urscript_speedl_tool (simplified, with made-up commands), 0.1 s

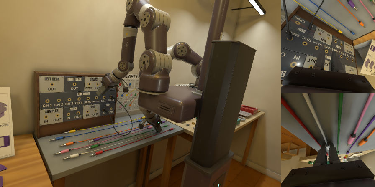R 174 436 984, 49 77 42, -65 0 76, 12. L -200 207 871, -59 76 27, -42 0 -91, 22. Base. Camera 456, 3 21 98, 99 -12 0

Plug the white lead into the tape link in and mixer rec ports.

right: speedl(in_tool([-0.140, -0.004, -0.077, 0.00, 0.00, 0.00]), a=5)
right: rq_move(254)
left: speedl(in_tool([0.000, 0.000, 0.000, 0.00, 0.00, 0.00]), a=5)
left: rq_move(194)
set_base([0.000, 0.000, 0.00])
